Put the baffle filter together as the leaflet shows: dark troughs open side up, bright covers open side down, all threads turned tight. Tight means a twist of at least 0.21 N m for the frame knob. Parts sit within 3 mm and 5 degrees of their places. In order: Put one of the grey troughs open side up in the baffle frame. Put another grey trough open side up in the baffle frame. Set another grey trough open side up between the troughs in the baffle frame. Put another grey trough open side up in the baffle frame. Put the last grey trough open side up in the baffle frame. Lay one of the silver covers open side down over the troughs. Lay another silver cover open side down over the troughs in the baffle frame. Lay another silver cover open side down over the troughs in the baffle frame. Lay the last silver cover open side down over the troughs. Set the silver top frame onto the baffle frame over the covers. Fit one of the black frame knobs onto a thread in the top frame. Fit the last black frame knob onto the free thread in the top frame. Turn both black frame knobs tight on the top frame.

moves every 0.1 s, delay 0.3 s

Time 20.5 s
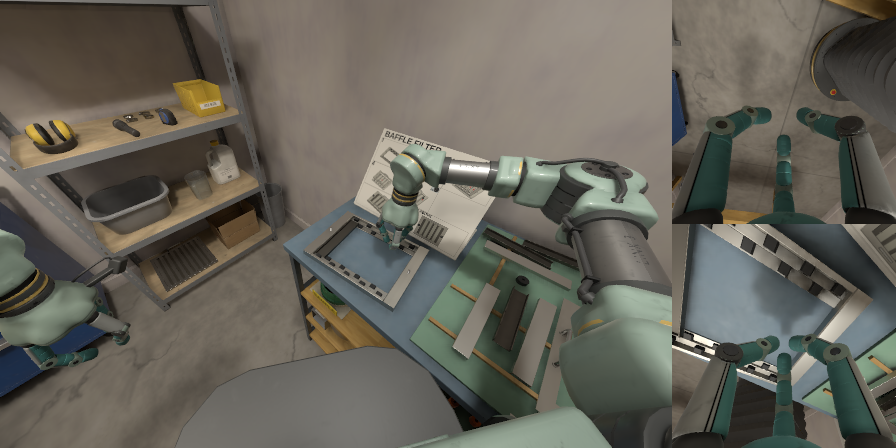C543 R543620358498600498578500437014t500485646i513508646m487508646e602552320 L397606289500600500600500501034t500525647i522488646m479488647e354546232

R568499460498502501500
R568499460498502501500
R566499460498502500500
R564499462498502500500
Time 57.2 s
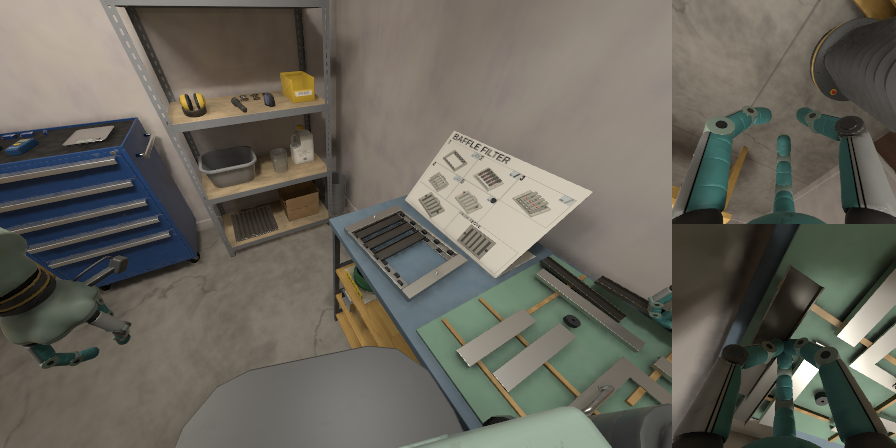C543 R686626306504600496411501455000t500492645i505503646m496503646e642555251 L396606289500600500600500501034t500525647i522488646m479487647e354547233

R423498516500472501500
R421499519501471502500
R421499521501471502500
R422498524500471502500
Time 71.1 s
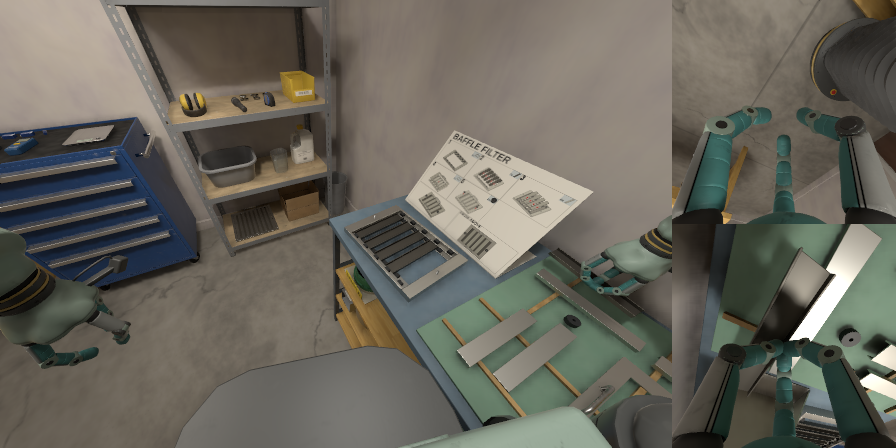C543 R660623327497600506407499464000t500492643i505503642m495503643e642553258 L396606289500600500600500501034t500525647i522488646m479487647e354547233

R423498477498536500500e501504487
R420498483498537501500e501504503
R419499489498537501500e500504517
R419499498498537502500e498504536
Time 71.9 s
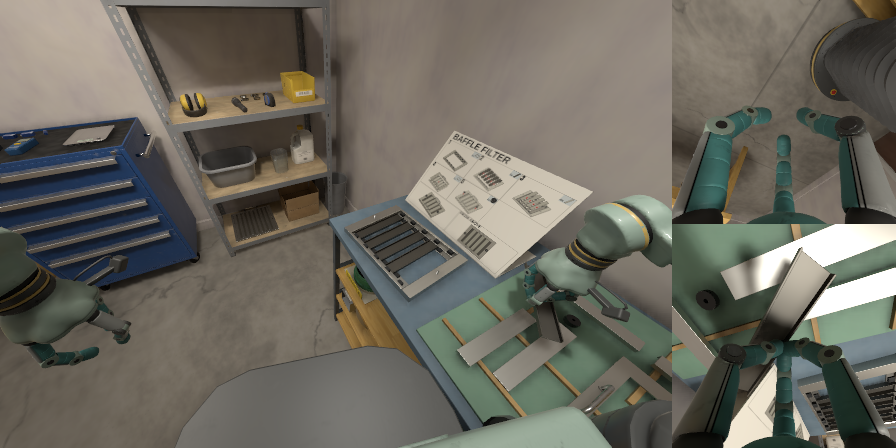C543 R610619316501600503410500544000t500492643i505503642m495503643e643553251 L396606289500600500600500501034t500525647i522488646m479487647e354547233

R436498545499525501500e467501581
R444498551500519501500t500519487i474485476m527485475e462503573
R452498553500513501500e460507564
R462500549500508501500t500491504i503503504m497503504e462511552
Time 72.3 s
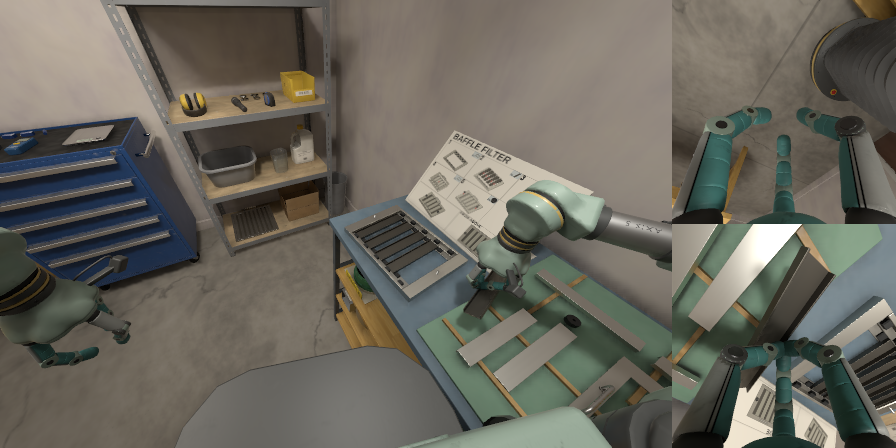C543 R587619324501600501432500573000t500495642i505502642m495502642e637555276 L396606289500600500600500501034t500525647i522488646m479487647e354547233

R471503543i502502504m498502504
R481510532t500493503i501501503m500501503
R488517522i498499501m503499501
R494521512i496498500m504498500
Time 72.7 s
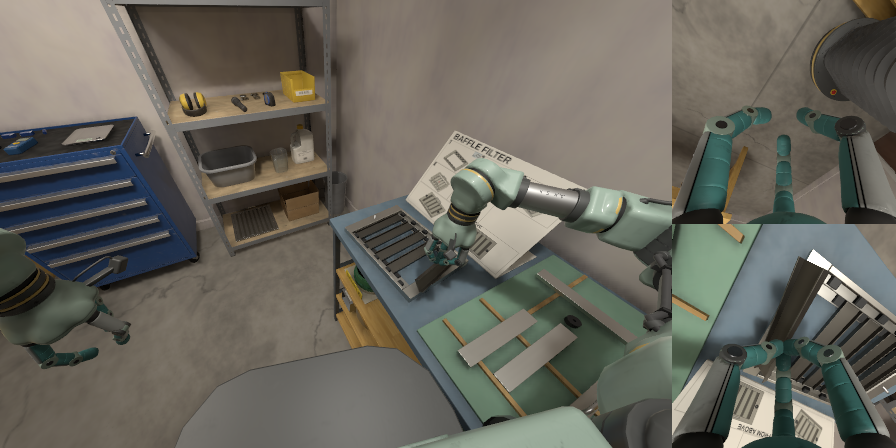C543 R567619345500600500448501585000t500490644i507503645m493503645e624557300 L397606289500600500600500501034t500525647i522488646m479487647e354547232

R498520506t500510496i487493492m513493492
R500516501t500501500i497499499m503499499
Rt500503501i497500500
R500503499
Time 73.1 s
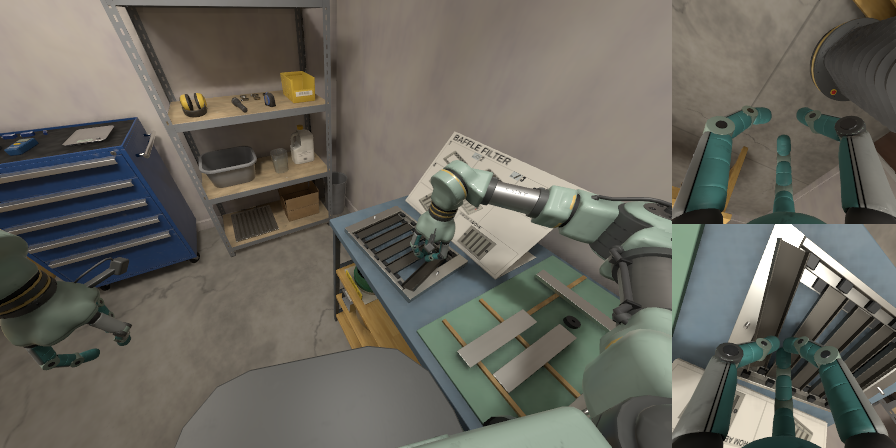C543 R563626353500600500448500585003t500486646i507503647m494503647e617561307 L397607289500600500600500501034t500525647i522488646m479487647e354547232

Rt500504500
Rt500505500
Rt500506500
R500499499499499500500t500496500i505504499m495504499
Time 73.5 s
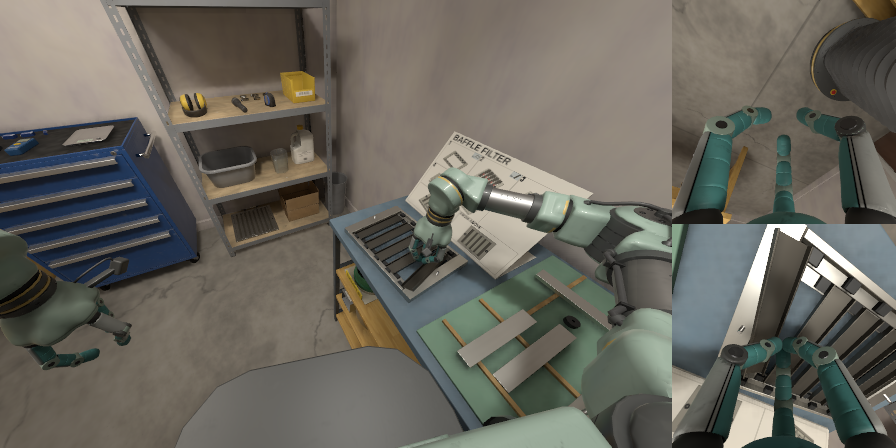C543 R563630354500600500448500585001t500489647i507502648m494503647e616564308 L397607289500600500600500501034t500525647i522488646m479487647e354547232

R499500499495497498500t500492499i507505499m493504499
R497502499492495497500t500493499i507504499
R496502499490493496500
R496503498490492496500m498501500
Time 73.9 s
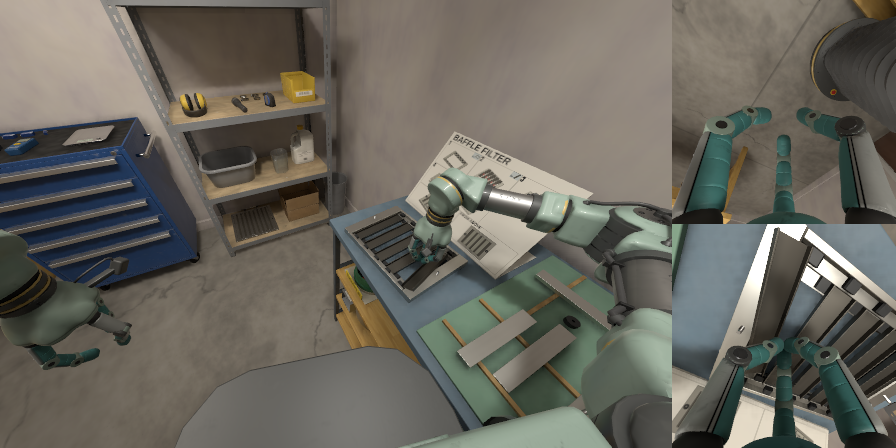C543 R563630354500600499447501585004t500490647i508505647m492505647e616564308 L397607289500600500600500501034t500525647i522488646m479487647e354547232

R496502498489492496500
R496503498489493496500
R497503498489493496500
R497504497491493496500
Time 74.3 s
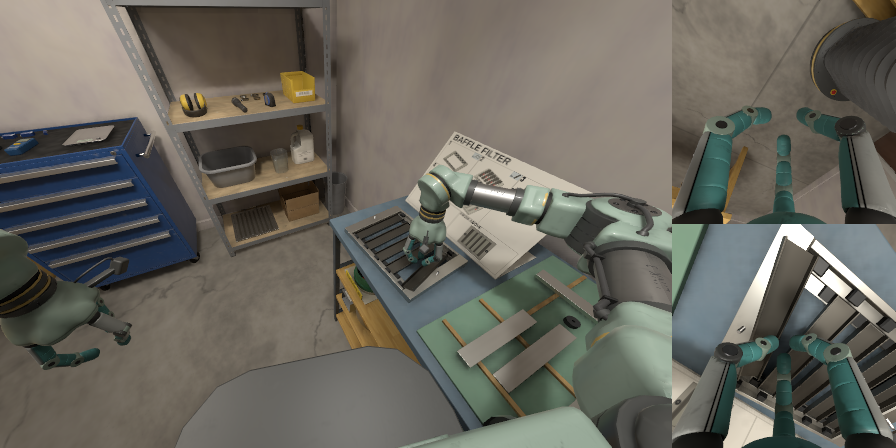C543 R562631353505599487441513579016t500484647i514508647m487508647e611563313 L397607289500600500600500501034t500525647i522488646m479487647e354547232

R498507497493494497500
R500511496495496498500
R502513495
R502511495
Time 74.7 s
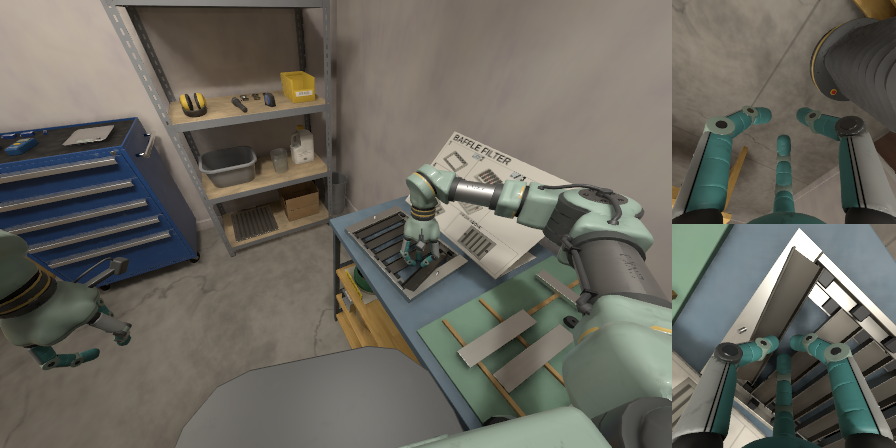C543 R560633352512596475435526571016t500484647i514508647m486508647e604562318 L397607289500600500600500501034t500525647i522488646m479487647e354547232

R502506497
R501503498
hold
Rt500498501
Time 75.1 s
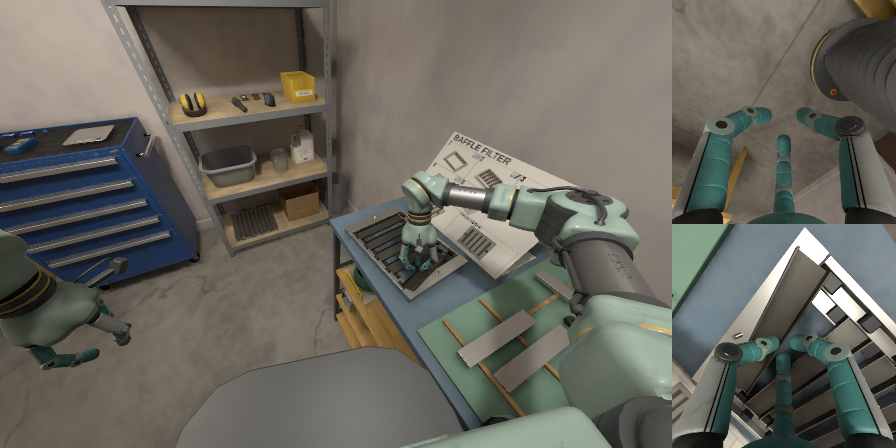C543 R561637351514595472434530569015t500485646i514508647m487507646e602564319 L397607289500600500600500501034t500525647i522488646m479487647e354547232

Rm499502501
Rt500503501i495497500m504499501
hold
Rt500504501i495497500m505498500
Rt500498500i495497499m506497499
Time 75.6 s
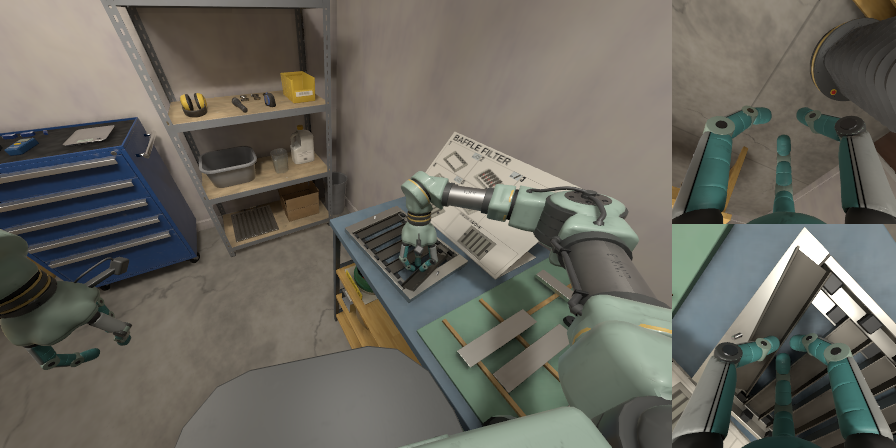C543 R561637351514595472434530569015t500485646i514508647m487507646e602564320 L397607289500600500600500501034t500525647i522488646m479487647e355547232

Rt500498500i495497499m506497499
Ri495497500m505497500
Rt500510496i489494492m511494492
Rt500521489i475486479m525486479
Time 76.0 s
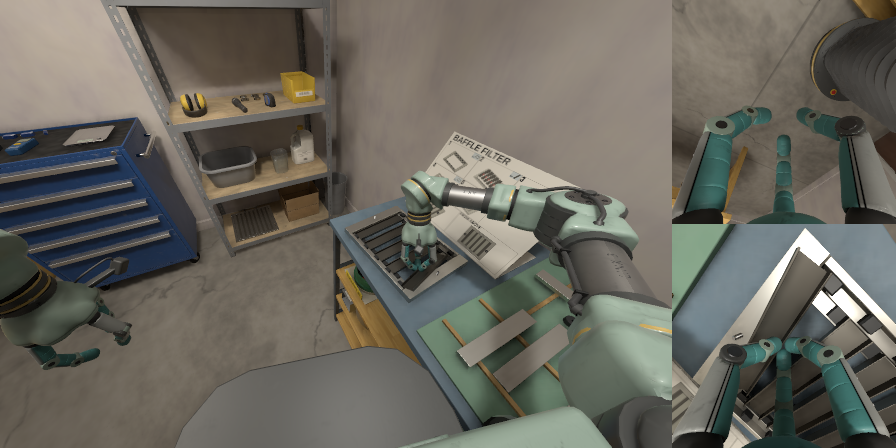C543 R561637351514595472434530569005t500488647i508505647m492505647e602564320 L397607289500600501600500501034t500525647i522488646m479487647e354547232

Rt500530480i466481464m534481464
Rt500529480
R501499499501501501500
R502493500503502501500
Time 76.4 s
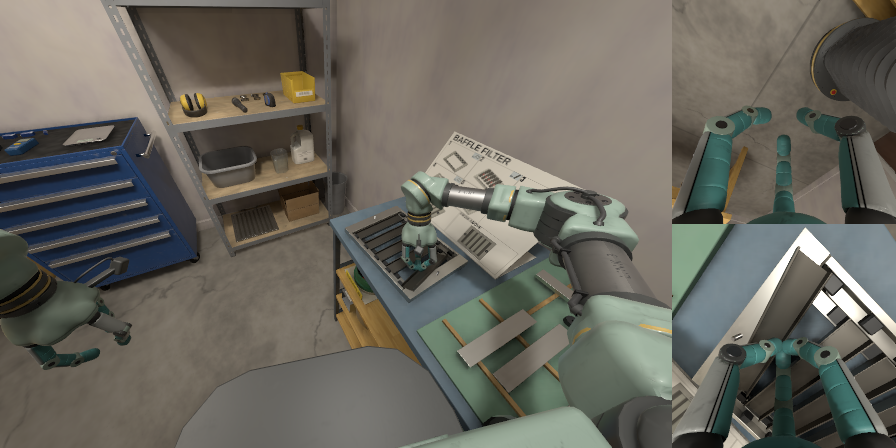C543 R561637351514595472434530569000t500490645i505502645m495502646e602564320 L397607289500600500600500501034t500525647i522488646m479487647e354547232

R502487501505503502500
R502482501506504503500
R503482500508505503500
R503488501509507504500
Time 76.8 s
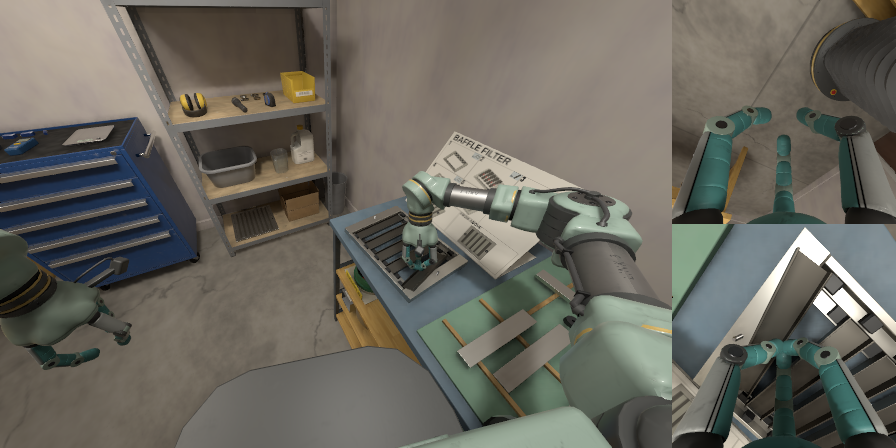C543 R561637351513595473434529570000t500491645i505503645m495503645e603564319 L397607289500600500600500501034t500525647i522488646m479487647e354547232

R504494502511508504500
R503500502512508504500
R504502502512508504500
R503502501511508504500
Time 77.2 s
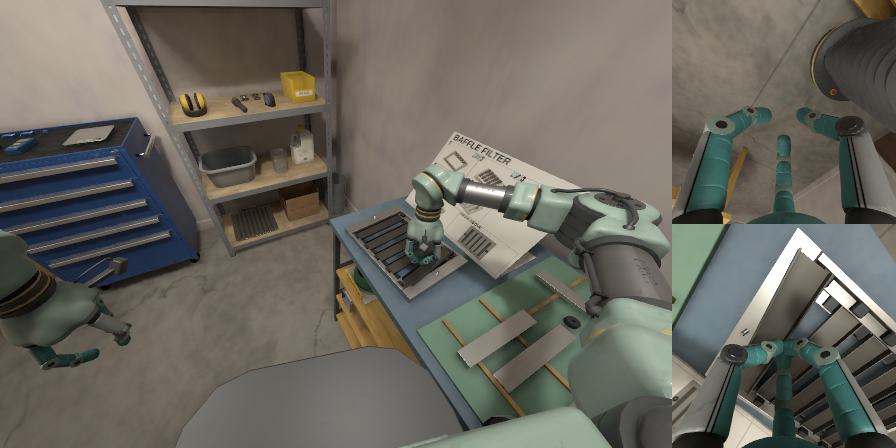C543 R561631352507598483439518577000t500492645i505503645m495503645e608562315 L397606289500600501600500501034t500525647i522488646m479487647e354547232

R503501501509506504500t500523483i468483468m533483467
R502500501506504503500t500495504i501502502m500502502
Rt500498504i499500502m502500502
Rt500500502
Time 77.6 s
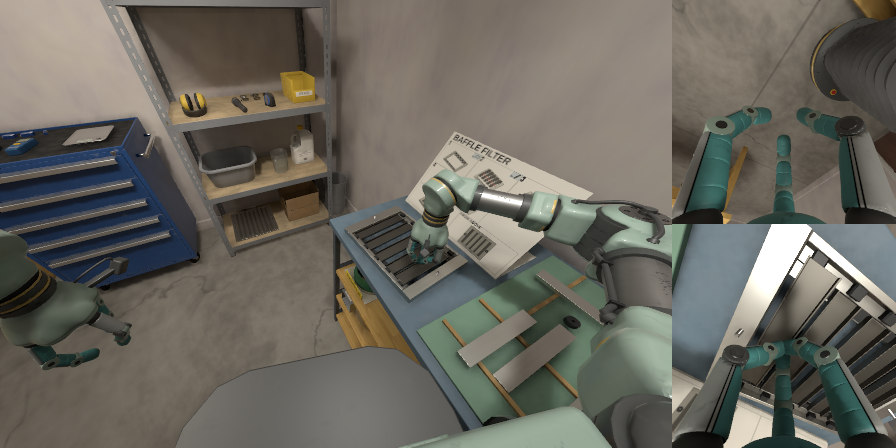C543 R562632353502600495445505584000t500495643i505502645m495501645e614564310 L397607289500600500600500501034t500525647i522488646m479487647e354547232

Rt500504500m503499499
Rt500511494i484491490m516491489
Rt500517490i476487483m524487482
Rt500510494i485491490m515491490
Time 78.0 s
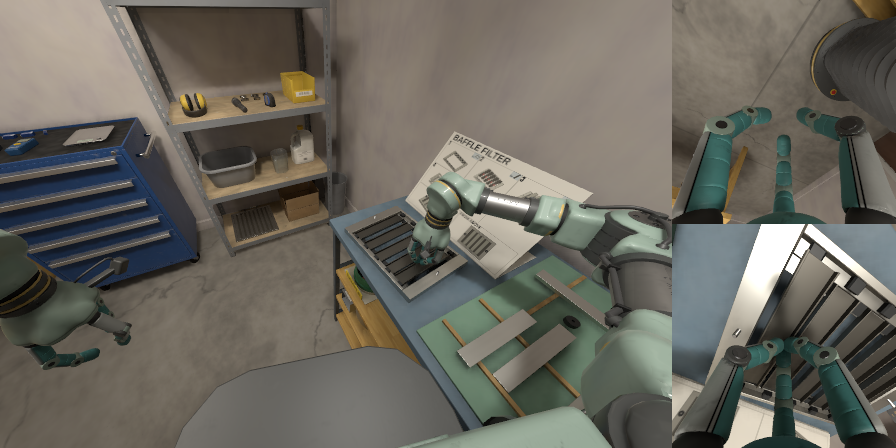C543 R563632354500600500448500586000t500492647i507504648m493503649e616565308 L397607289500600500600500501034t500525647i522488646m479487647e354547232

Rt500503498i494496496m507496496
Rt500502499i494497497m506497497
R500499500t500502499i495498497m505498497
R499498501498500500500t500498499i500501498m501501498
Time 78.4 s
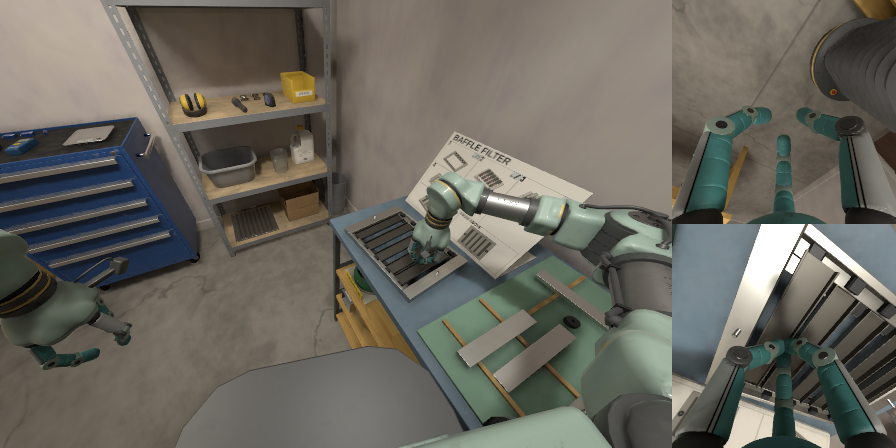C543 R563632354500600500448500586000t500493646i506503647m494503648e616565308 L397607289500600500600500501034t500525647i522488646m479487647e354547232

R499498502497499500500t500494500i506504499m495504499
R499497502497499500500t500492500i507505499m493505499
R499497502497499500500i506504500
R499497503497500500500t500497500
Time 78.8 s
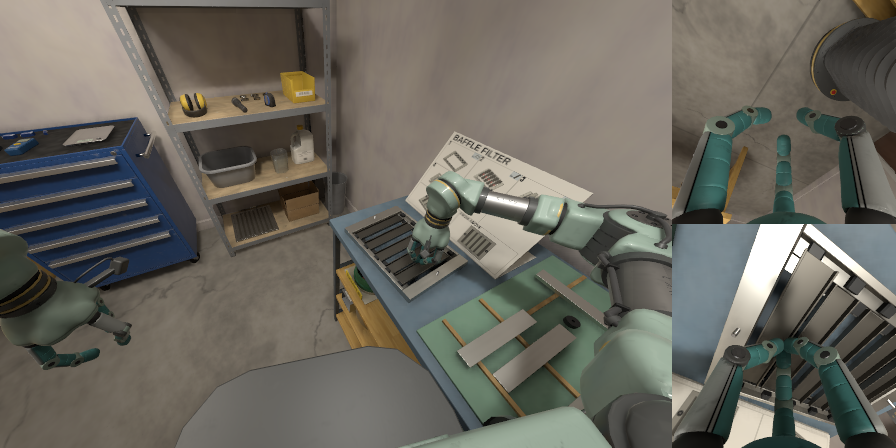C543 R562632354500600499448501585001t500491646i507504647m493504647e615565308 L397607289500600500600500501034t500525647i522488646m479487647e354547232

R499500503497500500500t500501500i501500500m499500500
R499504501497499500500t500501500
R499507500
R500510499
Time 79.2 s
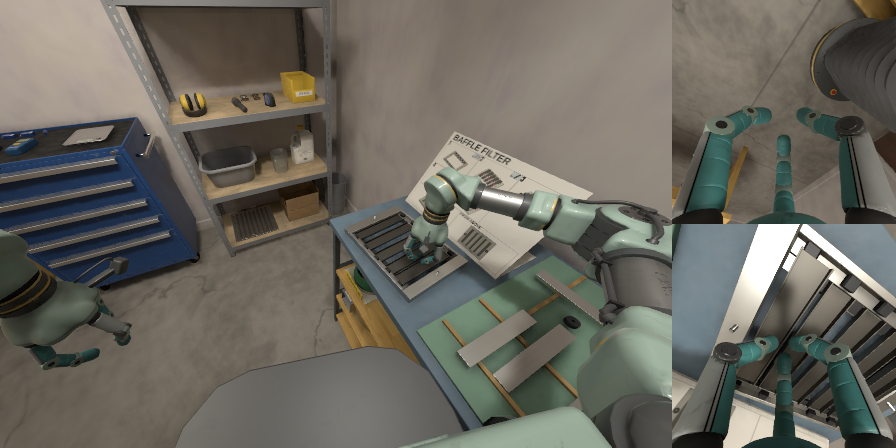C543 R562632355500600495447504585015t500484647i513508646m487508647e614565310 L397607289500600500600500501034t500525647i522488646m479487647e354547232

R500509498
hold
hold
R500501499t500503500i497499500m502499500
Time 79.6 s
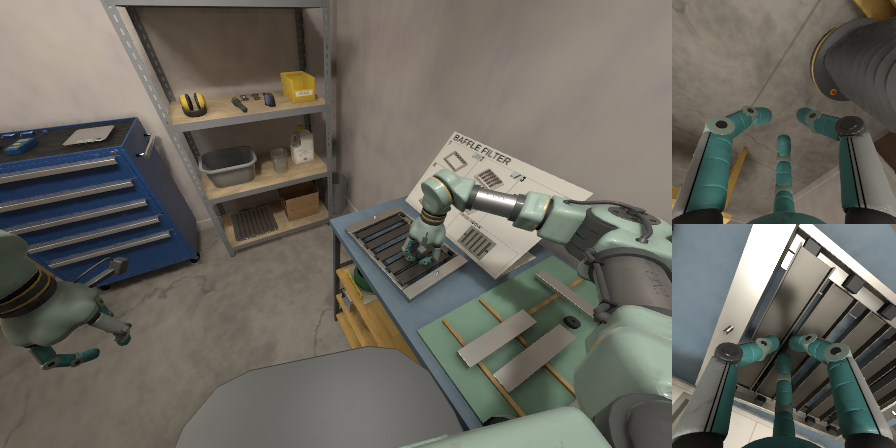C543 R562635356500600492447506584015t500485647i513508646m487507647e612566311 L397607289500600500600500501034t500525647i522488646m479487647e354547232

Rt500505500i496498500m504498500
Ri496498500
Rt500505500i496497500m504498500
Rt500505500i496497500m504498500
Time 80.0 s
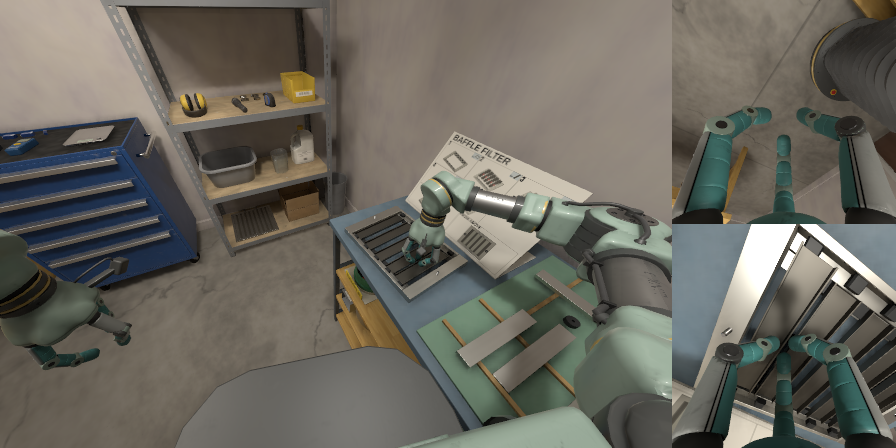C543 R562635356500600493447506584012t500486646i512507646m488507646e612567311 L397607289500600501600500501034t500525647i522488646m479487647e354547232

Rt500499500i496497500m502499500
Ri495497500m499500500
Rt500512494i487492491m513492492
Rt500524486i474485478m526484479
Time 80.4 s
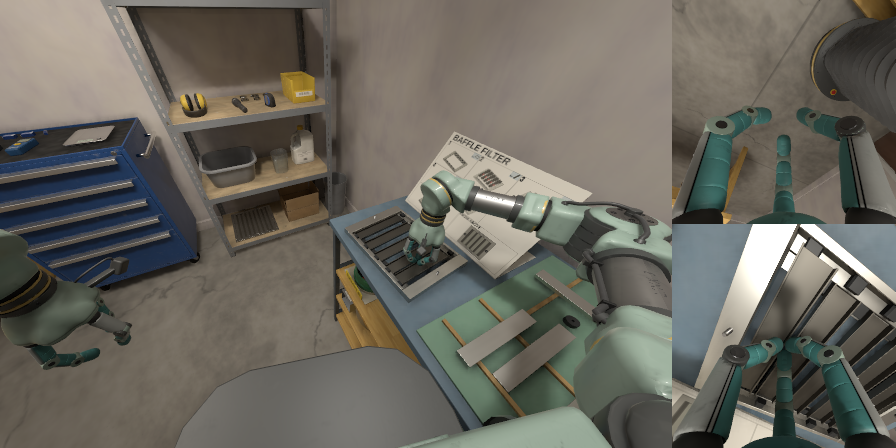C543 R562635356500600492447506584004t500490647i509505647m492505647e612567312 L397607289500600501600500501034t500525647i522488646m479487647e354547233

Rt500532477i466480463m535480465
hold
Ri467480465
Rt500529479
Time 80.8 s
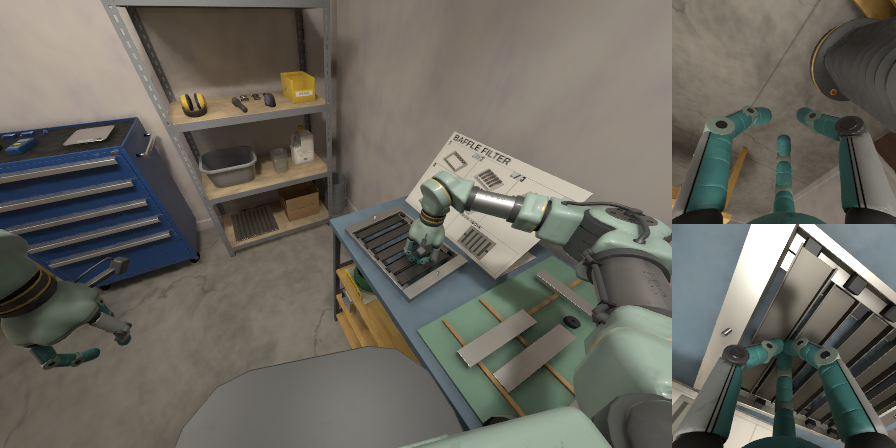C543 R562635356500600492447506584000t500492646i505504646m494504645e612567312 L397607289500600500600500501034t500525647i522488646m479487647e354547232

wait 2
R501498498
R502496498501501501500
R504496497502501501500
R506496496503501502500
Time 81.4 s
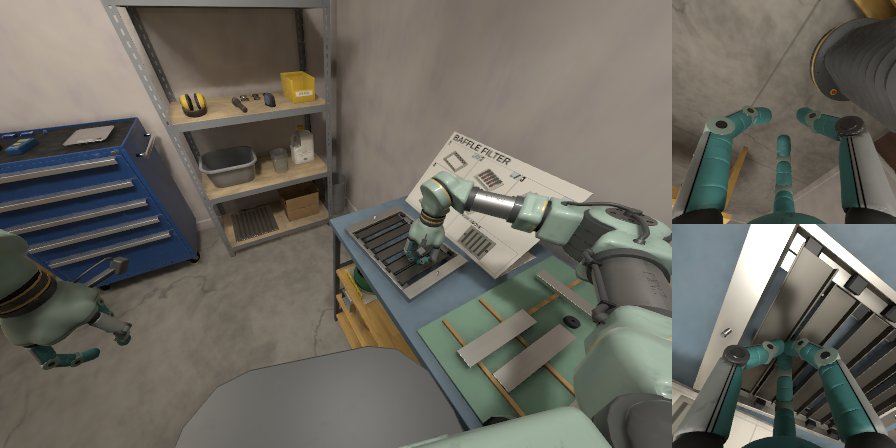C543 R562635356500600492447506584000t500493645i504504646m495504645e612567311 L397607289500600500600500501034t500525647i522488646m479487647e354547232

R507497495504501502500
R507497495504501502500
R505498496503501501500
R502498498
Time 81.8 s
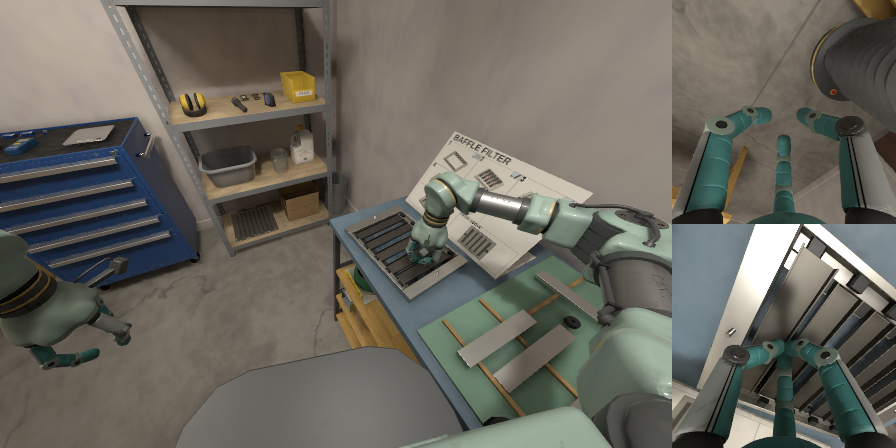C543 R563635355499600494447504585000t500493645i504504646m495504645e614566309 L397607289500600500600500501034t500525647i522488646m479487647e354547232

hold
hold
hold
hold
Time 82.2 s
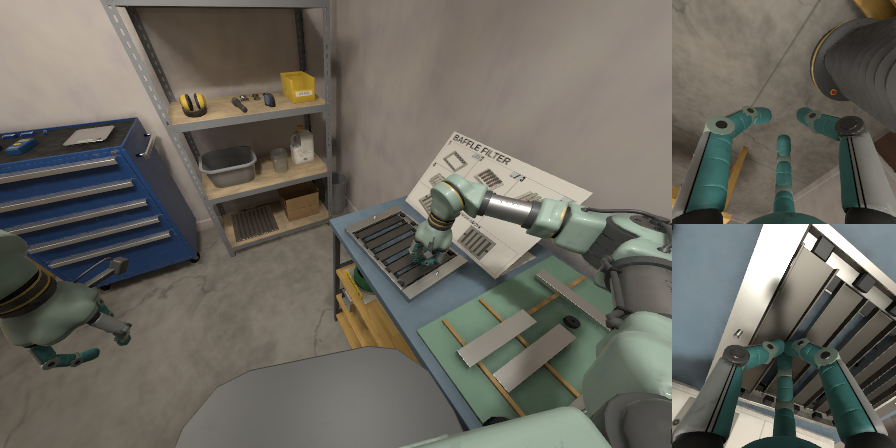C543 R564634354497600498448500586000t500493645i504504646m495504645e617567307 L396606289500600501600500501034t500525647i522488646m479487647e354547232

R501499499
R502499499
hold
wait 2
R500501499499500500500
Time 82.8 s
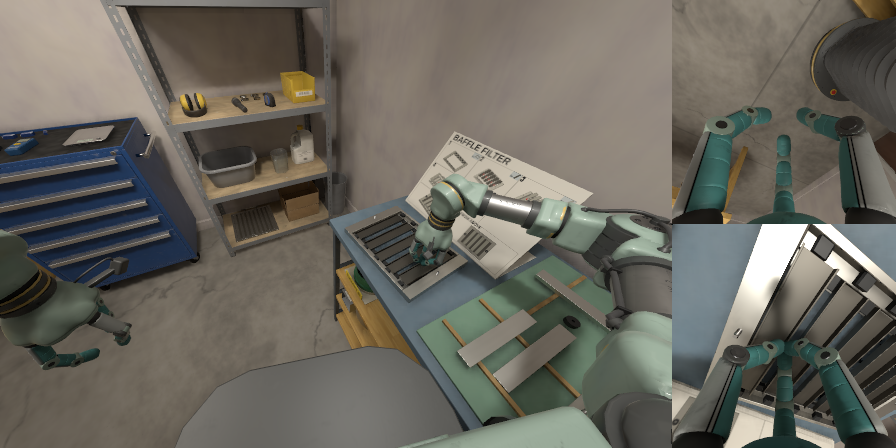C543 R564634354497600498448500586000t500493645i504504646m495504645e617567307 L397607289500600500600500501034t500525647i522488646m479487647e354547232

R499503498
R499504498498500499500
R499503498
R501502500
R503501501
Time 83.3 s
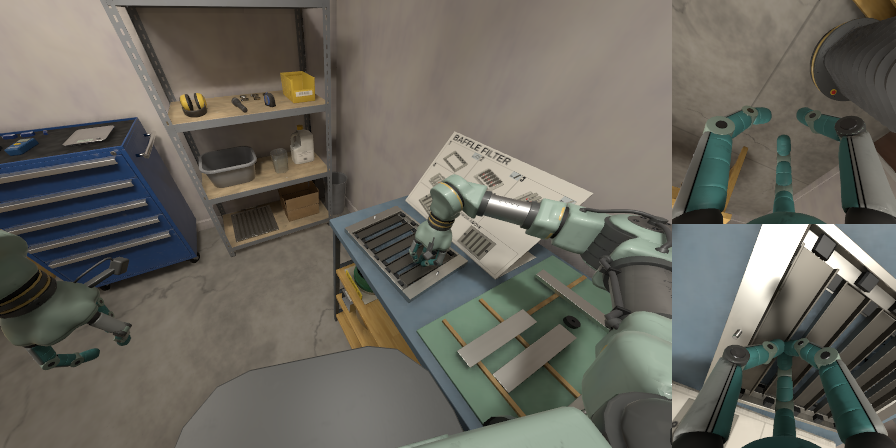C543 R564635354497600497448501586000t500493645i504504646m495504645e616567307 L397607289500600500600500501034t500525647i522488646m479487647e354547232

R503501500500499499500
R501502499501500498500
R500503499502500497500
R500503499502500497500
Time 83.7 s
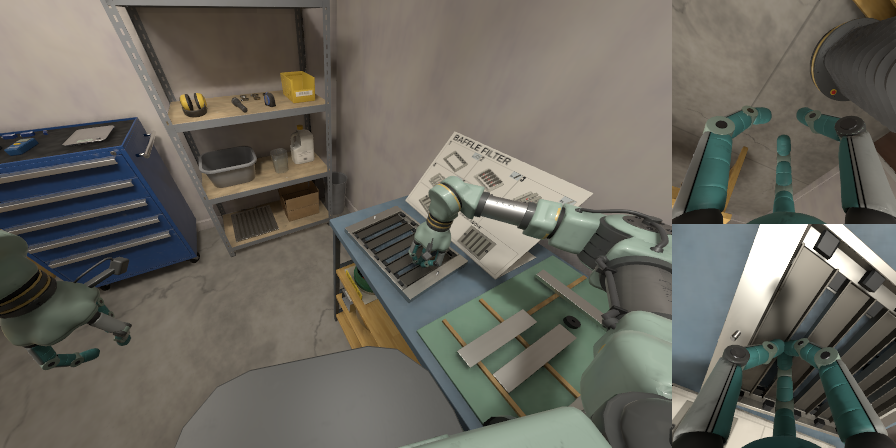C543 R565637354498600496448502586000t500493645i505504646m495504645e616567307 L397607289500600500600500501034t500525647i522488646m479487647e354547232

hold
hold
hold
Rt500515491i481488485m519488486
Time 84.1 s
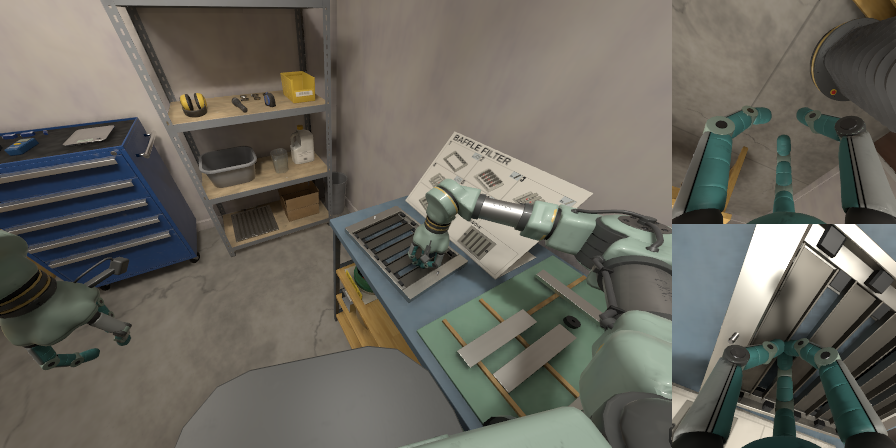C543 R565638354501600498448502585000t500493645i504504646m495504645e615568308 L397607289500600500600500501034t500525647i522488646m479487647e354547232

Rt500499500i499500500m501500500
Rt500499500i501501500m499501500
Rt500498500i502501500m498501500
Rt500497499i502501499m497501499
Rt500496499i503501499
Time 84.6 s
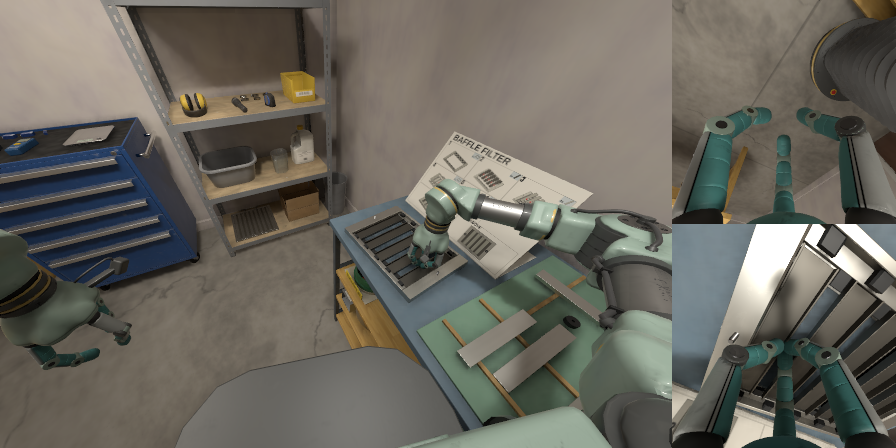C543 R565638354501600498448502585001t500491646i506505647m494505646e615568308 L397607289500600500600500501034t500525647i522488646m479487647e354547232

Rt500496500
hold
R500497499t500498501
R500492499
R501482499i502501500m499501500
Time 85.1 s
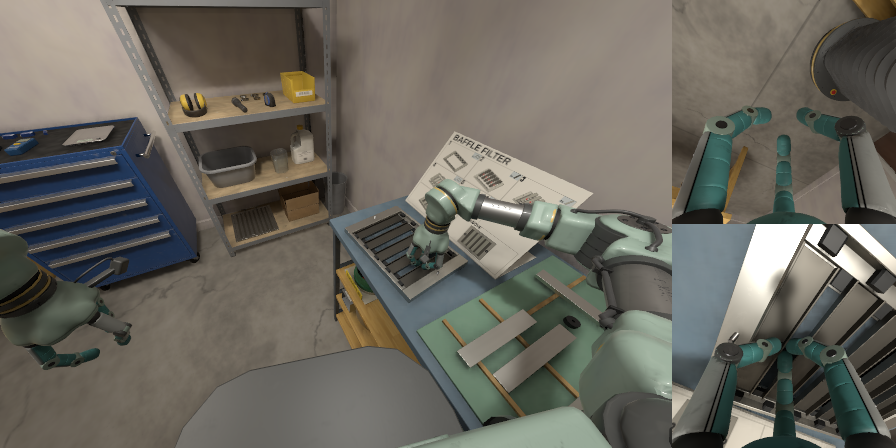C543 R565638354501600498448503585008t500487645i509507646m491507645e615568308 L397607289500600500600500501034t500525647i522488646m479487647e354547232

R503469499500499500500t500500501i503501501m498501501
R509461496500496500500m497501501
R518460492500491500500t500500501
R531467486500485500500i501500500
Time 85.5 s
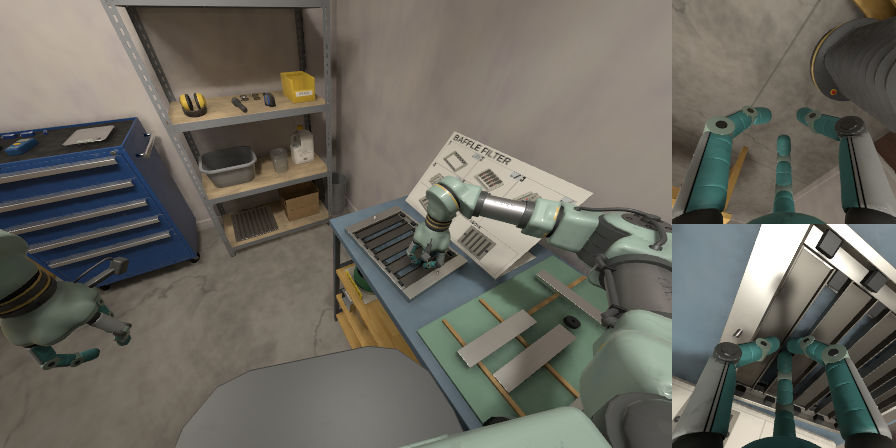C543 R565634354501600498448502585010t500485645i510507646m490507645e615567308 L397607289500600500600500501034t500525647i522488646m479487647e354547232

R546478481501479499500t500499500
R559488476501474499500i501500500
R567495472501470499500m499500500
R570498471501467500500
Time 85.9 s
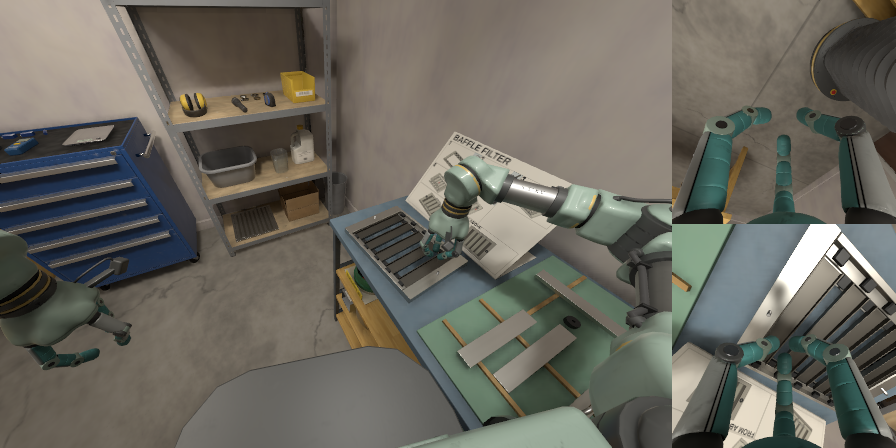C543 R572622351502600498437502578013t500485647i512508646m488508646e620560304 L397607289500600500600500501034t500525647i522488646m479487647e354547232

R571499470501466500500
R571499470501466500500
R571499470501467499500
R571499470501467499500
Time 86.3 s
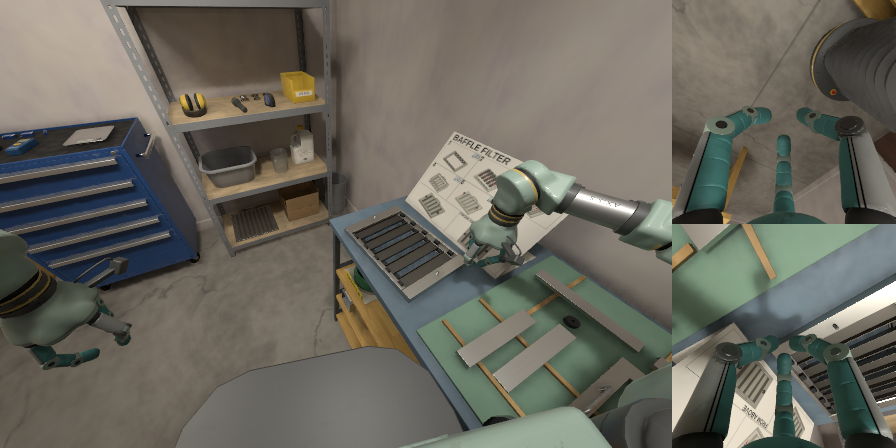C543 R596620342502600501413501550015t500485646i513508646m487508646e633556286 L396606289500600500600500501034t500525647i522488646m479487647e354547232

R571499470501466500500
R570498470501467500500e509497456
R568499471501468500500e506498463
R562499474501470500500e503499471
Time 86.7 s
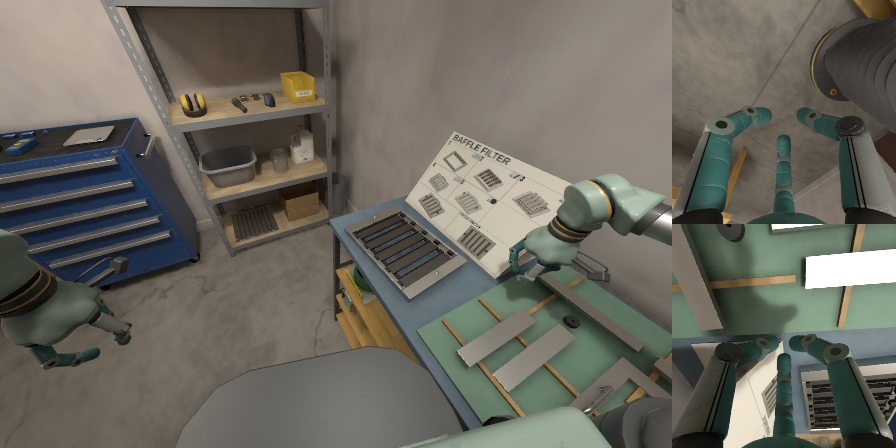C543 R622620332502600503401501511015t500485646i513508646m487508646e641554265 L396606289500600500600500501034t500525647i522488646m479487647e354547233

R554498477501473500500e502498479
R544499481501478500500
R533501485501484500500
R522505490500489499500
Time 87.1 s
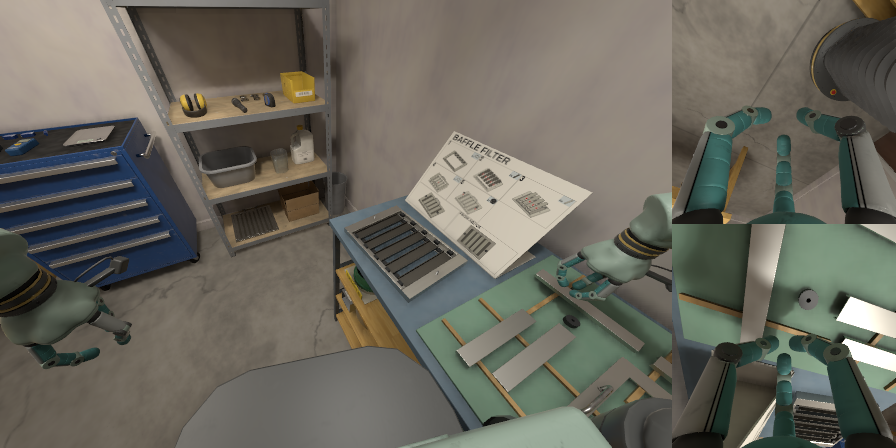C543 R645620322499600504404500472015t500485646i513508646m487508646e643553251 L396606289500600501600500501034t500525647i522488646m479487647e354547233

R512510494500494499500
R505511497500497499500
R501508499
R500504500
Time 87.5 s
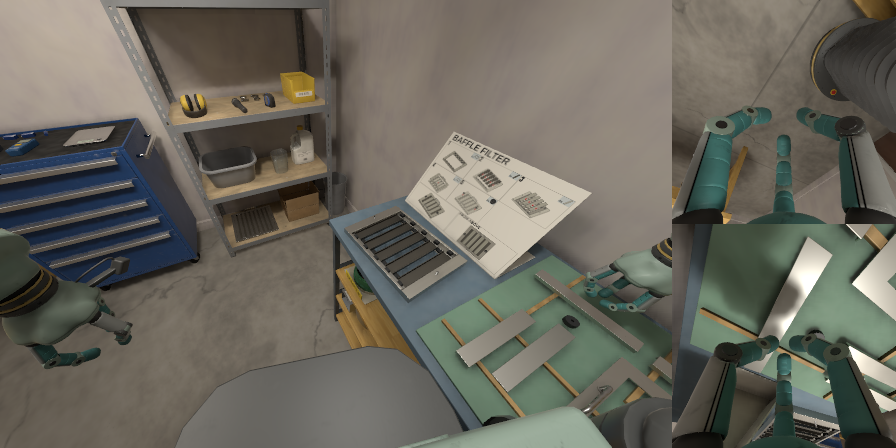C543 R657622317498600505411500454015t500485646i513508646m487508646e643553246 L396607289500600500600500501034t500525647i522488646m479487647e354547233

hold
hold
hold
hold
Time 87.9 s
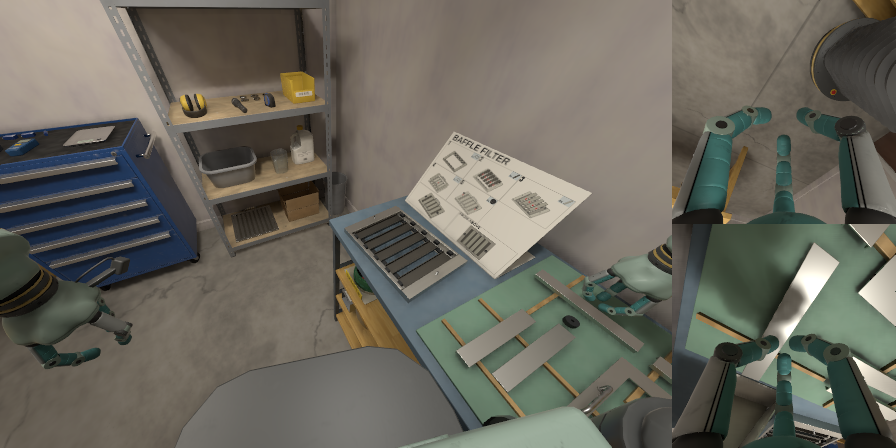C543 R658625317498600505412501453015t500485646i513508646m487508646e643553247 L396607289500600500600500501034t500525647i522488646m479487647e354547233

hold
R499498499
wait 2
R499500499500500501500t500491500i508504500m492504500
R499503499t500483500i515508500m485509500
R499505499t500478500i520511500m480511500
R499506499t500484500
R499505499m491505500
